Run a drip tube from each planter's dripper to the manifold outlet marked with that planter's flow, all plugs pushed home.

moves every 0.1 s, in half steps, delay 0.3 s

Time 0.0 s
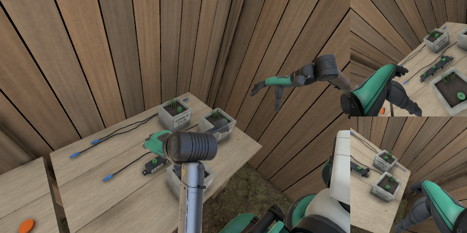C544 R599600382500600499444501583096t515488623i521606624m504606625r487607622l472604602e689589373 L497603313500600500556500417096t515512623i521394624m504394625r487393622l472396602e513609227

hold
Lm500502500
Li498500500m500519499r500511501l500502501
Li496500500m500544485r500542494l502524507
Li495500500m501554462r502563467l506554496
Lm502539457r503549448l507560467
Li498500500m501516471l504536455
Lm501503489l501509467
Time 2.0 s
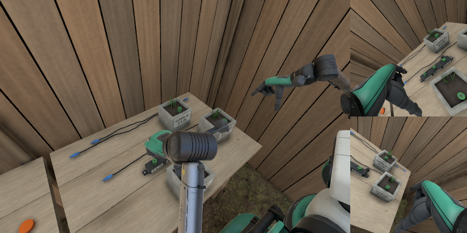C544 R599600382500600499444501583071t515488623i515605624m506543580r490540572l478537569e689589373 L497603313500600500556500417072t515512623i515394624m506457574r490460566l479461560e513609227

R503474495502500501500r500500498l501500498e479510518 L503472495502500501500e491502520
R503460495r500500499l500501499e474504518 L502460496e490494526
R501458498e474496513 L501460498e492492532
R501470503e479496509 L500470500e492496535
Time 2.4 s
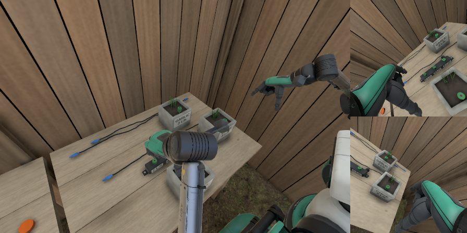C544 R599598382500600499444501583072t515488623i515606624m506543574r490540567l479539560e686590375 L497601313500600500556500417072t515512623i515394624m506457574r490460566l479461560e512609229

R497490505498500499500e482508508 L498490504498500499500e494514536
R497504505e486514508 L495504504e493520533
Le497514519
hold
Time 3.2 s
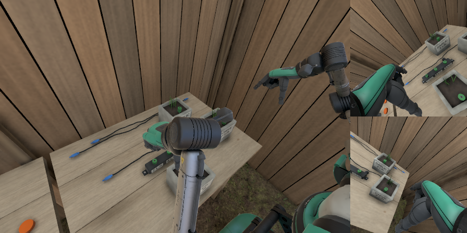C544 R599591382500600499444501583072t515488623i515606624m506543574r490540566l479539560e681591378 L497594313500600500556500417072t515512623i515394624m506457574r490460566l479461560e510611238

B519504507
B526505510
B530506511
B532506512
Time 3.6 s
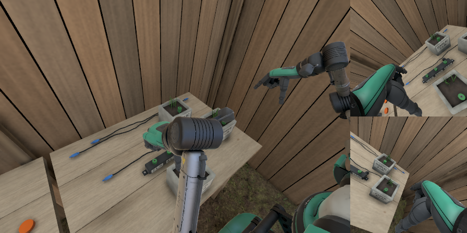C544 R596590384500600500443500582072t515488623i515606624m506543574r490540566l479539560e677591381 L495593313500600501557501418072t515512623i515394624m506457574r490460566l479461560e507611240

B530506511
B526505510
B519504507
B510502504
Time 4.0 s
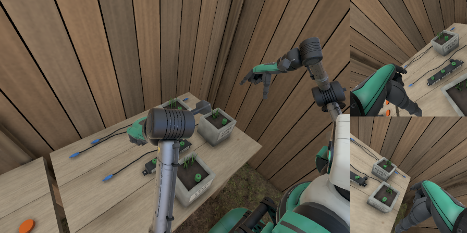C544 R580591393500600499440501580072t515488623i515606624m506543574r490540566l479539560e663591392 L482594319500600500560500420072t515512623i515394624m506457574r490460566l479461560e498611245

hold
hold
hold
hold
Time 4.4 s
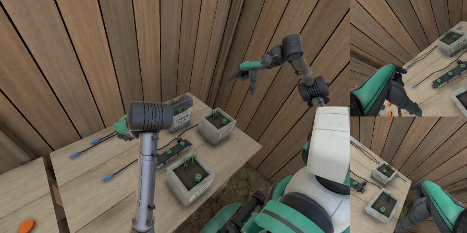C544 R574591396500600499439501579072t515488623i515606624m506543574r490540566l479539560e657591396 L477595321501600500561500421072t515512623i515394624m506457574r490460566l479461560e494611247

hold
hold
hold
hold
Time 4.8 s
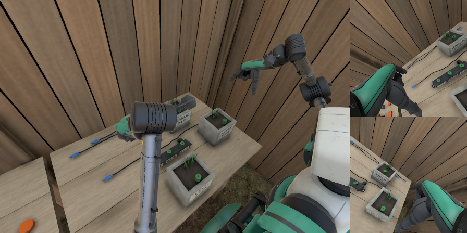C544 R575591395500600499439500579072t515488623i515606624m506543574r490540566l479539560e657591396 L478594320500600500561500421072t515512623i515394624m506457574r490460566l479461560e495611247

hold
hold
R491508516495498504500t500501500i500499500e511504501 L483510502496500503500t500495501i500505501e501494494
R482518533490496510500t500514504i500486504m500500499r500501499l500500499e521510503 L462520502494500506500t500489502i500511502e502494488
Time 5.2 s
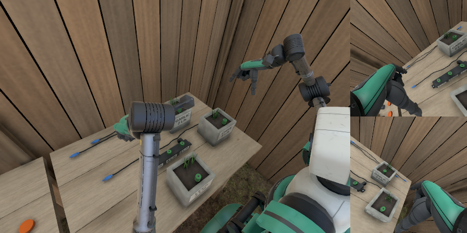C544 R575591395500600499439500579072t515488623i515606624m506543574r490540566l479539560e657591396 L478594320500600500561500421072t515512623i515394624m506457574r490460566l479461560e494611247

R470530554484494516500t500502500i500499500m500500501r500501500l500499500e521524507 L442528502491500509500t500488501i500512501e502500488
R462538568479492521500t500499500i500501500m500500501 L427538503490500510500t500489499i500513494e500506496
R458544577479492521500t500497499r500500501 L417544505489500512500t500490493i500511489
R454546580480492519500 L413548505489498512500t500489487i501511483
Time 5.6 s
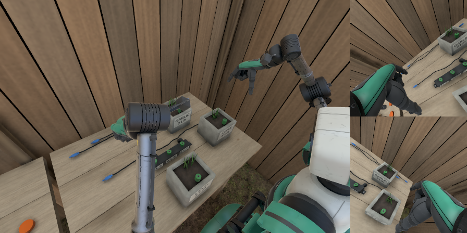C544 R572594400495600494437501578061t515494625i515598626m506543574r490540565l479539559e660593396 L472597320497600497561499421059t515504625i515403625m506457574r490460566l479461560e495610245

R452546579482492520500l500501500 L411546504490498510500t501490484i501511488
R453550577483494518500 L414550503490500510500t501491488i501511494
R459558571484494516500 L419558506492500510500t501488494i501510499
R464566562487496516500 L427568508492500510500t501490498i501505500
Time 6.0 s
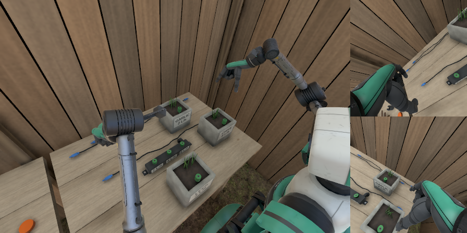C544 R562603416482596478432504573066t515492624i515602625m506543575r490540566l479538560e659603399 L454607321490599489561497421035t516489615i516421610m506457574r490460566l479461560e494613247

R470576550490498510500 L441578508493500508500t500496500i500503500
R478584536493498508500 L454588509497500505500
R487590520497498505500 L469594510500500504500i500501500
R495592509498500504500 L482598513t500498500
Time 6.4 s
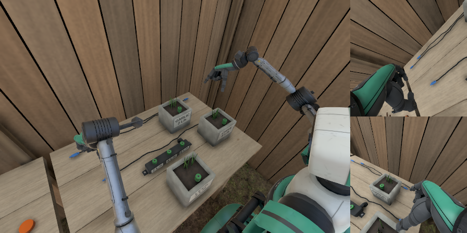C544 R553616430472590467429504570066t515492624i515602625m506543575r490540566l478539560e654611400 L437620323484597482562496421017t517476606i517431608m506457574r490460566l479461560e494616249

R499590502 L489598512t500497499i501505499m500500499l500500499
R502590501 L490596510t500499500i500501500m500499500l500501500
R500582500 L493586508t501499500i500499500l500500501
R500574500 L494576506
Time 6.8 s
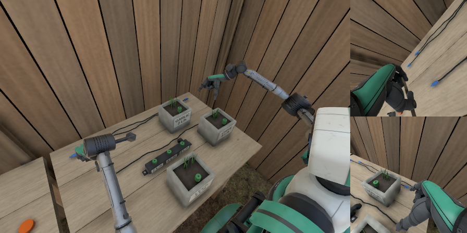C544 R551638434470588464428504570066t515492624i515602625m506543575r490540566l478539560e656620400 L430644326482597481562496421015t517475606i517433607m506457574r490460566l479461559e495623246

R500570500 L498572504500500500500t500499500
R500568500 L499568502m500501500
R500558500 L500558500l500500499
R501544498 L501544498
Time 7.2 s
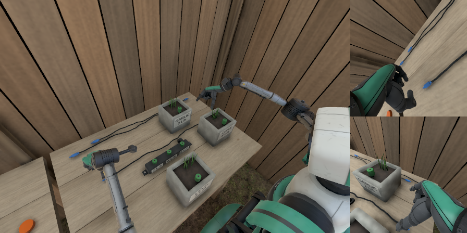C544 R551653434470588464428504570066t515492624i515602625m506543575r490540566l478539560e659627399 L428660327482597481562496421015t518474606i517433608m506456574r490460566l479461560e495627245

R501524498 L503524499
hold
L500498500
hold
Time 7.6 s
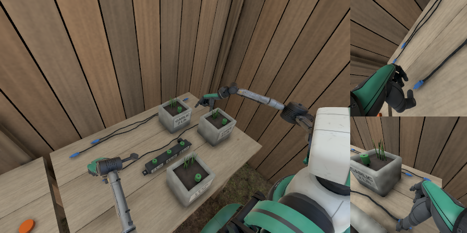C544 R551665434470588464428504570066t515492624i515602625m506543575r490540566l478539560e659631399 L429672327482597481562496422014t517473606i517432608m506457574r490460566l479461559e496630244

hold
hold
R500498500
hold
L500498500
R500498500
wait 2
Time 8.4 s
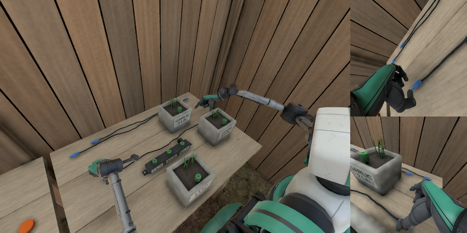C544 R551665434470588464428504570066t515492624i515602625m506543575r490540566l478539560e659631399 L428672327482597481562496421014t517473606i517432608m506457574r490460566l479461559e496630244

R502518501500502500500
R504536502502506501500
R505540503
R504534502499504502500
R502530501
R500526500500500500500
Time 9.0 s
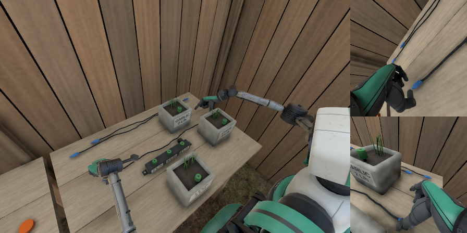C544 R551671435469588466430503572066t515492624i515602625m506543575r490540566l478539560e660633398 L428672327482597481562496421014t517473606i517432608m506457574r490460566l479461559e496630244

R493514508
R486504517
R483498523
R483498523
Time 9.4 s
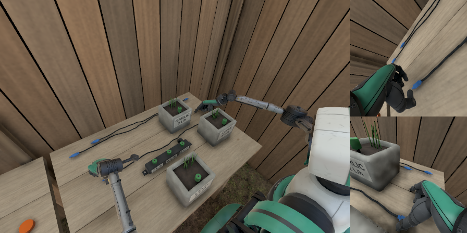C544 R551676435468588465431503572066t515492624i515602625m506543575r490540566l478539560e660635398 L429672327482597481562496421014t517473606i517432608m506457574r490460566l479461559e496630244

R483498523
R483498523
R483500523
R484500521
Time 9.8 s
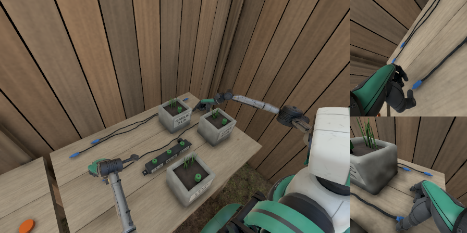C544 R548676440468588465431503572066t515492624i515602625m506543575r490540566l478539560e653635398 L428672327482597481562496421014t517473606i517432608m506457574r490460566l479461559e496630244

R484498521
R485498524
R485498524
R484498521
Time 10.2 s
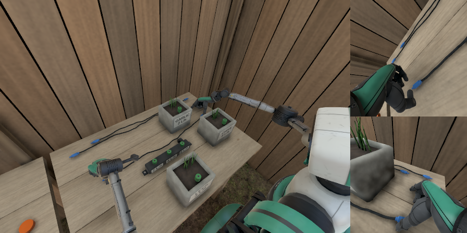C544 R544676445468588465431503572066t515492624i515602625m506543575r490540566l478539560e646634398 L428672327482597481562496421014t517473606i517432608m506457574r490460566l479461559e496630244

R488484514
R496472507501500498500t500504500i500497500
R502478501505500496500t500510500i500492500
R505490496508498490500t500512499i500488497
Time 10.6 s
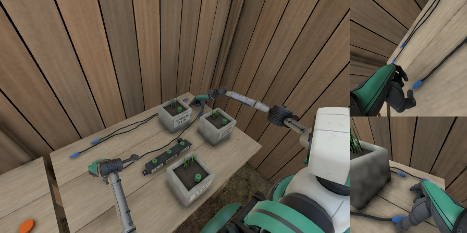C544 R541676450468588465431503572066t515492624i515602625m506543575r490540566l478539560e639633397 L428672327482597481562496421014t517473606i517432608m506457574r490460566l479461559e496630244

R507496495509498489500t500511493i500488492
R507498495509498489500t500512486i500487485
R508498493509498489500t501511485i501488486
R508498493509498489500t501510489i501490491
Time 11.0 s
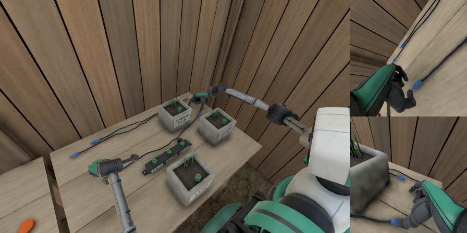C544 R541672450473591468430504571048t515503624i515590623m506543575r490540566l478539560e639630397 L429672327482597481562496421014t517473606i517432608m506457574r490460566l479461559e496630244

R507498495509496489500t501512495i501490497
R507500495509496489500t501508498i501495499
R506498494509498489500t500503499i500495500
R507498495509498487500i500497500
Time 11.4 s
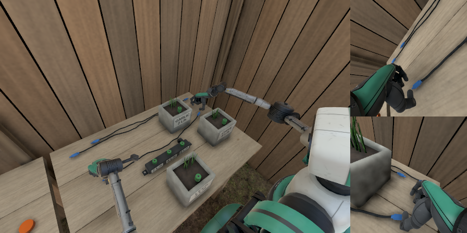C544 R543672449482595474429506570023t517520607i517572608m506543575r490540566l478539560e640628398 L429672327482597481562496421014t517473606i517432608m506457574r490460566l479461559e496630244

R507498492509496487500
R506498494509498489500t500503500
R507498495509498489500t500501500i500497499m500500499r500500499
R507498495509498489500t501507498i501492497m500500497r500500497l501500498
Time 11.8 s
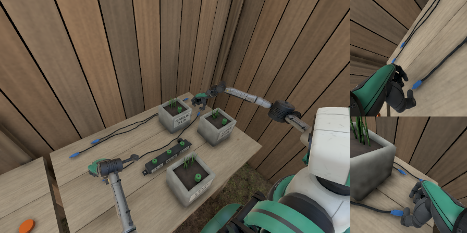C544 R545672448491598481428507569017t517523606i517568608m506543575r490540566l478539560e640626398 L428672327482597481562496421014t517473606i517432608m506457574r490460566l479461559e496630244

R508498493509498489500t501500500i500499500m500501500r499500500l501500500
R507498492509496489500t500500501i499503501m500500501r500500501
R507498495509496489500l500500501
R507500495509498489500
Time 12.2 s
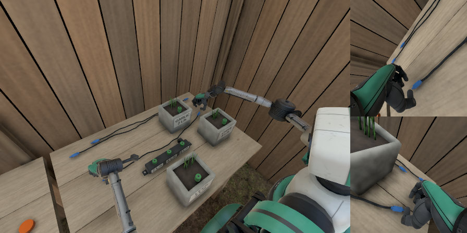C544 R547672447500599487428509569010t517528605i518563606m506543573r490540565l479539559e640625398 L428672327482597481562496421014t517473606i517432608m506457574r490460566l479461559e496630244

R507500495509498489500
R506500494509498489500
R507498492509496489500
R507498492509496489500
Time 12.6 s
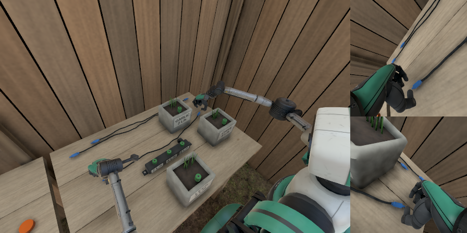C544 R549672446509599493427511568014t517526607i517567607m506543574r490540566l479539560e640623399 L428672327482597481562496421014t517473606i517432608m506457574r490460566l479461559e496630244

R507500495509498489500
R506500494509498489500
R505498496
hold
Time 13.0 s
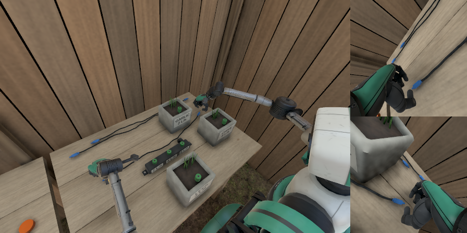C544 R550672445516599499427513567014t517526607i517567607m506543574r490540566l479539560e639622399 L428672327482597481562496421014t517473606i517432608m506457574r490460566l479461559e496630244

hold
hold
R496506495497492501500 L504504502
R491514491494484503500 L507508504502500501500
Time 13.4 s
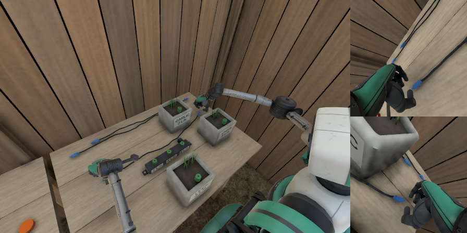C544 R551672444520598502427514567014t517526607i517567607m506543574r490541566l479539560e639622399 L428672327482597481562496421014t517473606i517432608m506457574r490460566l479461559e496630244

R489520487492478507500 L511514506503502504500
R490524485489476508500 L512518507503502504500
R492526486490478506500 L512520507504500502500
R494526490493484505500 L506520506
